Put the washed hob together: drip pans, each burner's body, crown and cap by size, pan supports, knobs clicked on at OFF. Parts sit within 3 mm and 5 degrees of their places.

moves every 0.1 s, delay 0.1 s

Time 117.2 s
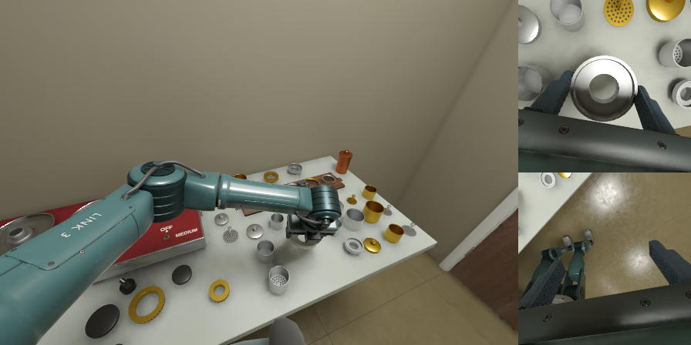C537 R608550297499600500599501489110e633529234 L528624338501594533600500499079e455558312

L434485502499496501500e440485501
L432494502499496501500
L432498502500496500500
L431499501500496500500
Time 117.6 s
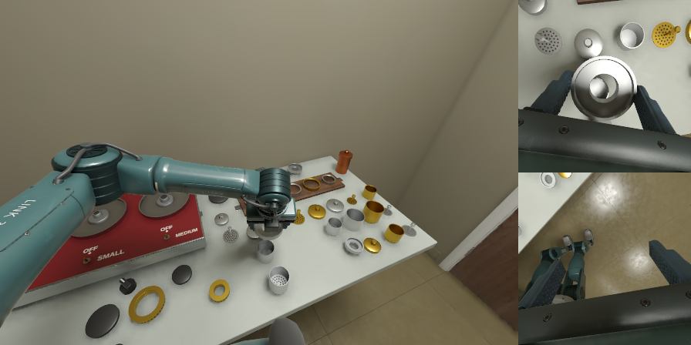C537 R608550297499600500599501489110e633529234 L498616339499594533600500505078e422551311

L431499501499496501500
L432499502499496501500
L432499502500496500500e446490467
L432499502500496500500
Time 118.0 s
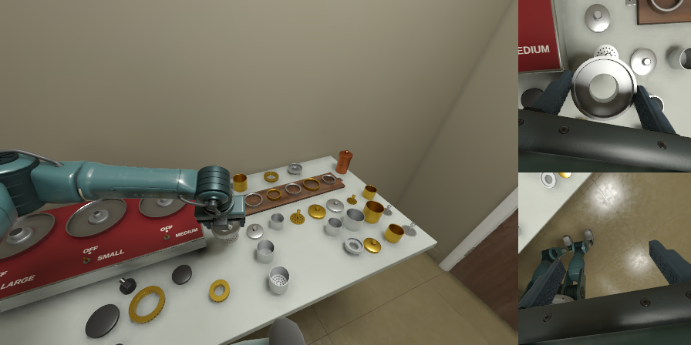C537 R608550297499600500599501489110e633529234 L472615339497594533599500510078e403550303

L433498502500496500500
L432499502500496501500
L433499502500497501500
L433498501500497500500
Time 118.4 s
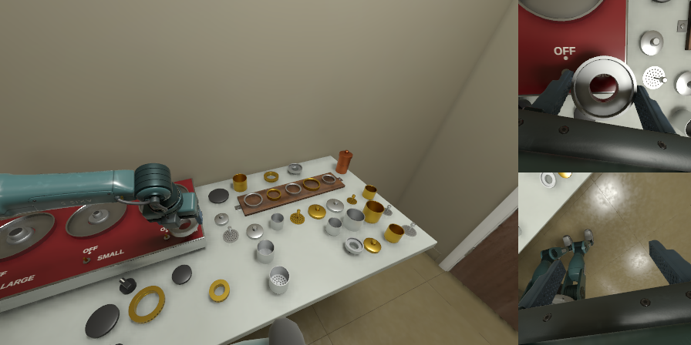C537 R608550297499600500599501489110e633528234 L443615340495594533599500516078e382547286

L432498501500496500500
L432499501500496500500
L432499501500496501500
L433498501500496501500
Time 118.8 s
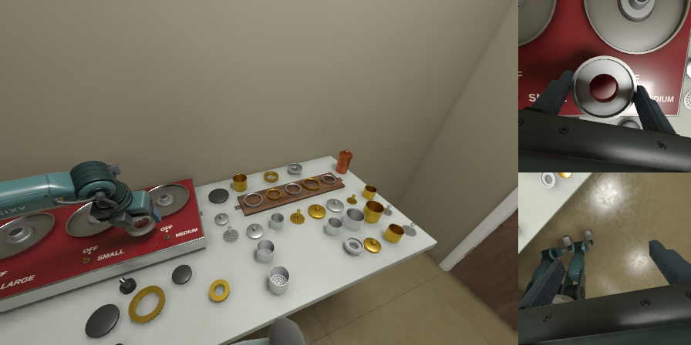C537 R608550297499600500599501489110e633528234 L410614340493594533598499521078e370545262

L433498501500496500500
L432498501500496500500
L432498500500496501500
L433498499501496501500
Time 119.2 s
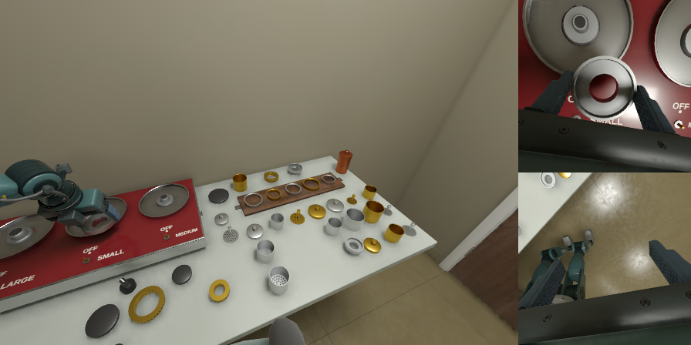C537 R608550297499600500599501489110e633528234 L385614340492594532596499526078e367544254

L433498499501496500500
L432499498500496500500
L433499499500497501500
L434501498500497501500
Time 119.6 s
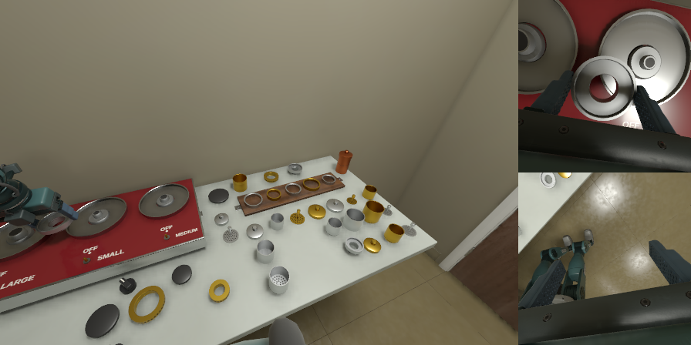C537 R608550297499600500599501489110e633528234 L352613340490594532594499533078e366543250

L437503498500497501500
L450506499500497501500
Re499500500 L467508499500498501500e504501518
L484506500
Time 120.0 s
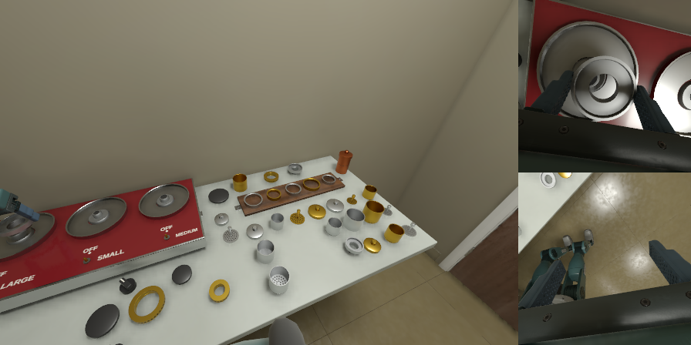C537 R608550297499600500599501489110e633528234 L330614339488594532593499536078e368545256

hold
L500501499
hold
L500501500
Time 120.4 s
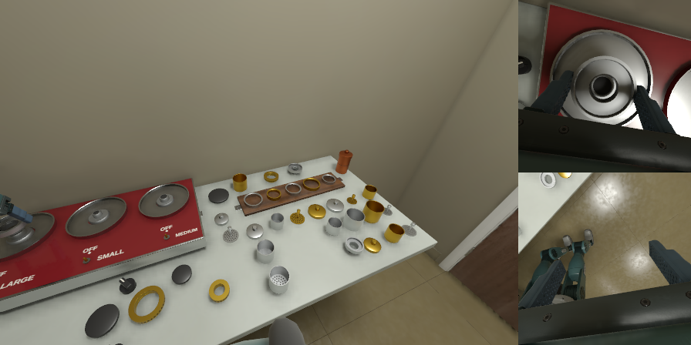C537 R608550297499600500599501489110e633528234 L326616339487594532593500537078e368545259

L501505500
L501510500
L500512500
L500512500
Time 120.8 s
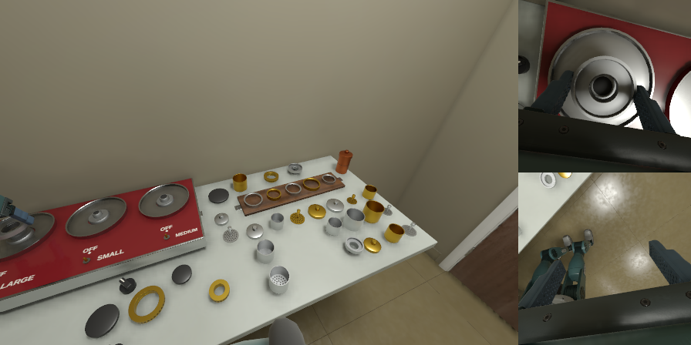C537 R608550297499600500599501489110e633528234 L326618339488594532593500537078e369545259

L500507500
hold
hold
hold
L500500500500499500510
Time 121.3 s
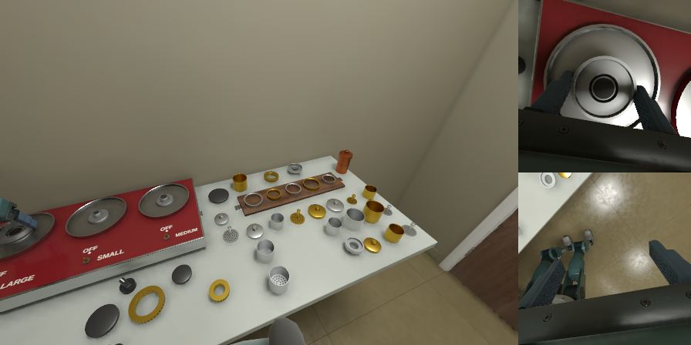C537 R608550297499600500599501489110e633528234 L326621339488594532593500537078e369546260

L500500500500499500508
hold
hold
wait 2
L500490500
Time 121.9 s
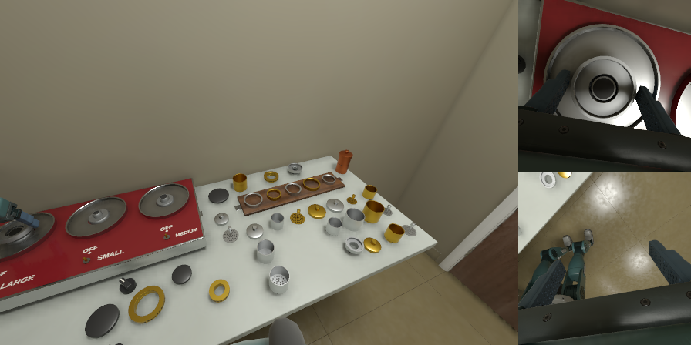C537 R608550297499600500599501489110e633528234 L326621339487594532593500538086e369546260

L503481500500501500477
L515481500499505501500
L530486500497509502500
L547492500496512503500
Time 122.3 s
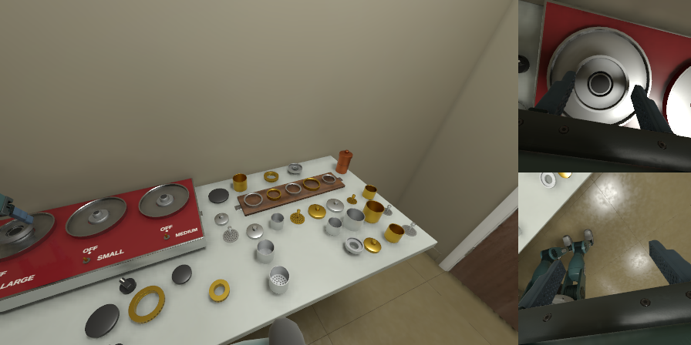C537 R608550297499600500599501489110e633528234 L330615339488594531594501533064e367544255

L559496500495515503500
L565498501495517503500
L566500501495517503500
L567501500495517503500
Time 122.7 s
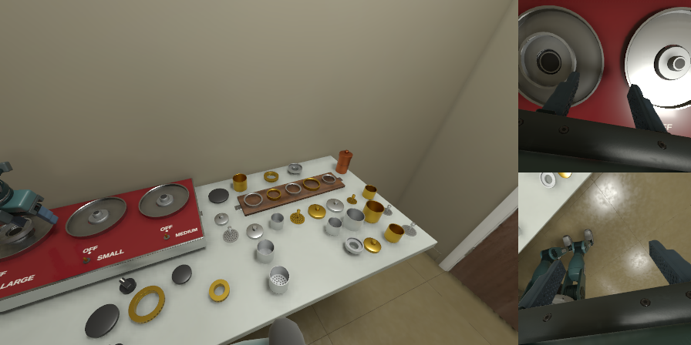C537 R608550297499600500599501489110e633528234 L355613339489596527599508511063e367543252

L567502500495518503500
L566502500495518503500
L566503500495517502500
L566502500495517502500e507500527
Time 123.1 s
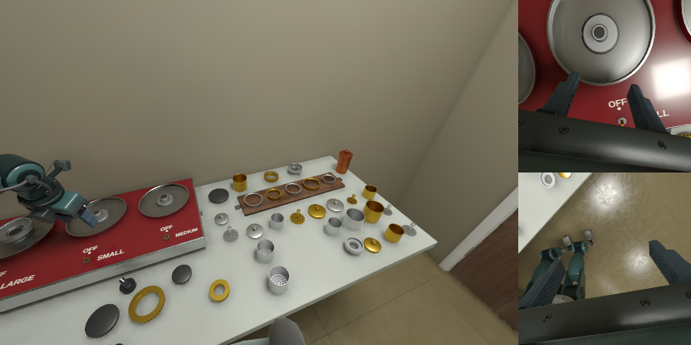C537 R608550297499600500599501489110e633528234 L383614339491597523598513484063e368544258

L566502500495517502500e511499533
L566502500495518502500e514499536
L566502500495518502500e518500539
L566501500495517501500
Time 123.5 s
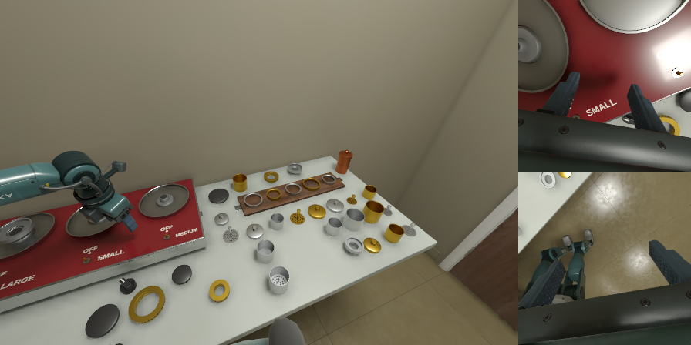C537 R608550297499600500599501489110e633528234 L408615339493598518591514462063e372544269

L566502500496517501500
L565502500496518501500
L566502500496518501500
L566502500496517501500e539500540
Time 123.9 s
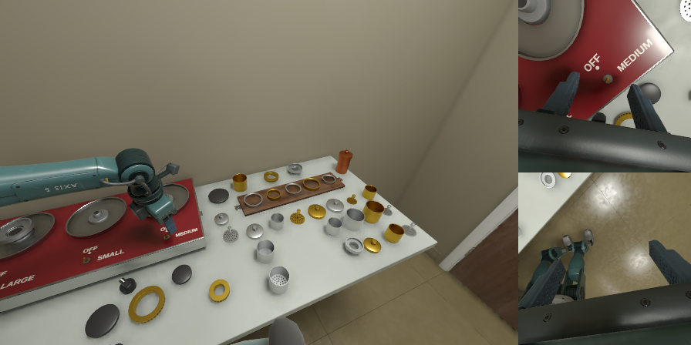C537 R608550297499600500599501489110e633528234 L440615339495599513576513436063e387545291

L566502500496517501500e545499539
L565501501496518500500
L566501500496518500500
L566501500496518500500
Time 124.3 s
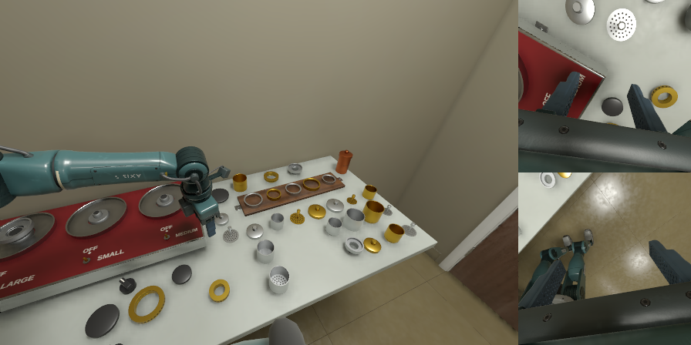C537 R608550297499600500599501489110e633528234 L468616339496600508556509418063e407546306

L566502500497518500500
L566502500497518499500
L566502500497517499500
L564503500497517499500
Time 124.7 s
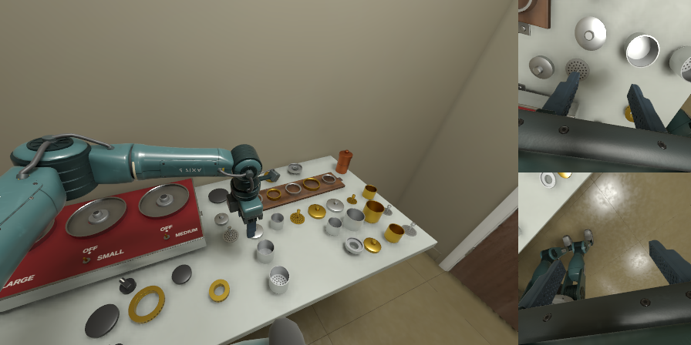C537 R608550297499600500599501489110e633528234 L493617340498600504536504407063e426548313

L561503500497517499500
L549504500498514498500
L535505500499510498500
L517504501
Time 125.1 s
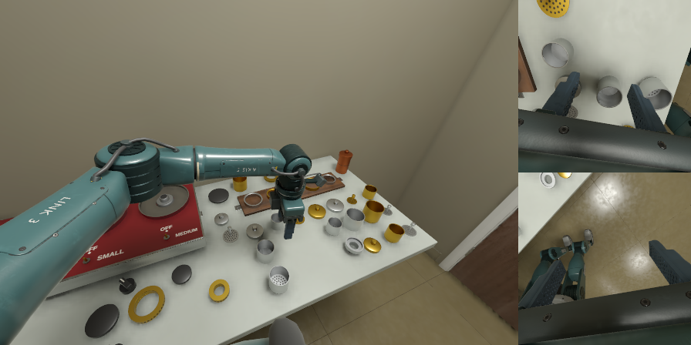C537 R608550297499600500599501489110e632528234 L519618339499600499513499401063e450551314

L505502501500501500500
hold
hold
hold
hold
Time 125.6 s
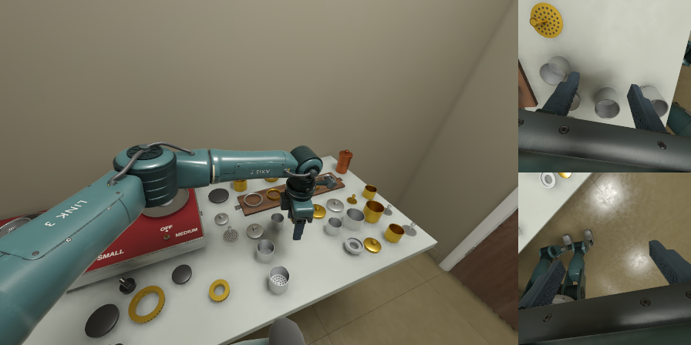C537 R608550297499600500599501489110e633528234 L523619340500600499508499400063e455552313

B501498497
B504492487
B509483473
B513475461
B516471455
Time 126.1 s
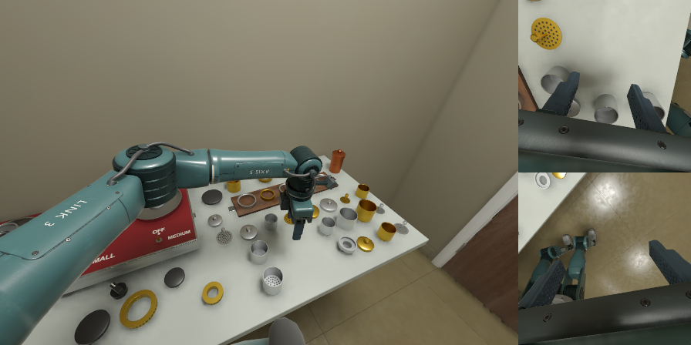C537 R608549297500600500599500489110e634528235 L523619340500600499508499400063e455552314

B516470453
B515472455
B512476463
B509484474
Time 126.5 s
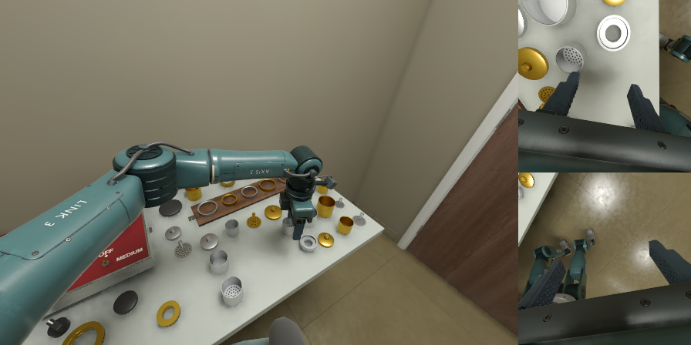C537 R608550297499600500599501489110e633528234 L523619340500600499508499400063e454552313

B504493488
hold
hold
hold
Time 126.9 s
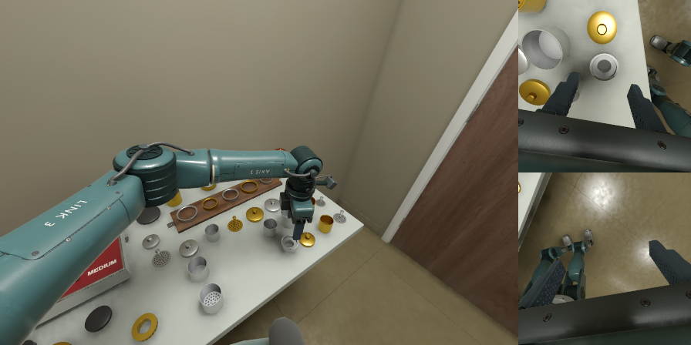C537 R608550297499600500599501489110e633528234 L523619340500600499509499400063e455552313

hold
L501500500
hold
hold
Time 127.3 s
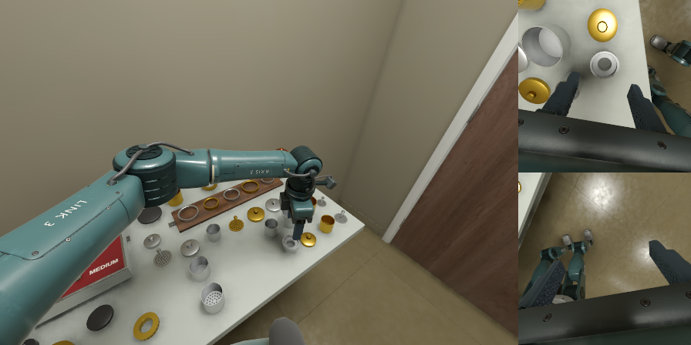C537 R608550297499600500599501489110e633528234 L523619340500600499508499400063e455552313

hold
L500512500
L500525500
L499532500
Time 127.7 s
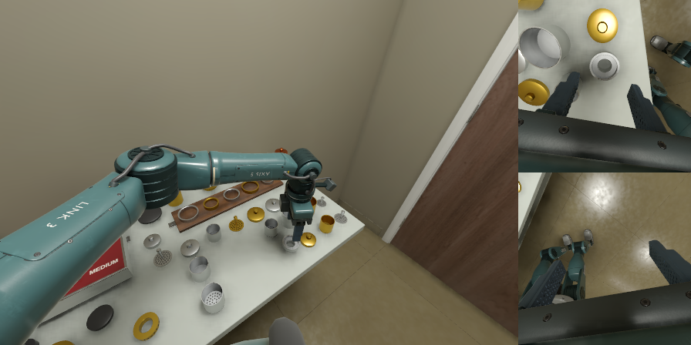C537 R608550297499600500599501489110e633528234 L523623340500600499509499400063e455553313

L500532501
L500528500
L500522500
L499517500
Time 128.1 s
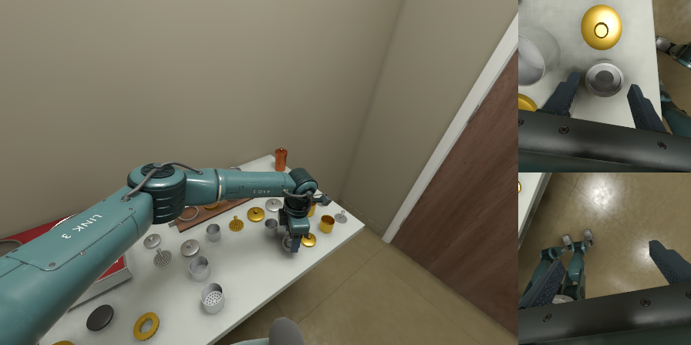C537 R608550297499600500599501489110e633528234 L523635340500600499509499400063e457560312

L500514500
L500508500
hold
hold
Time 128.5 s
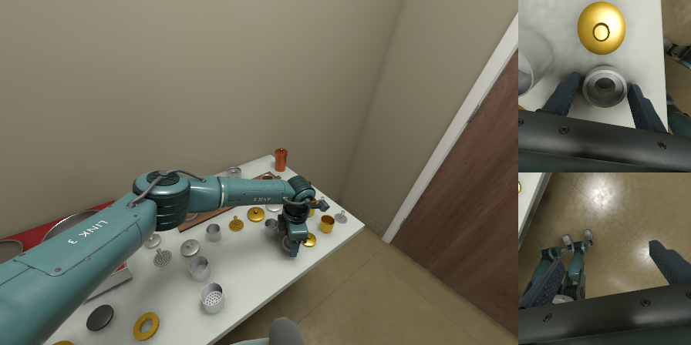C537 R608550297499600500599501489110e633528234 L523640340500600499509499400063e458563311

L500500500500500500476
hold
hold
hold
hold
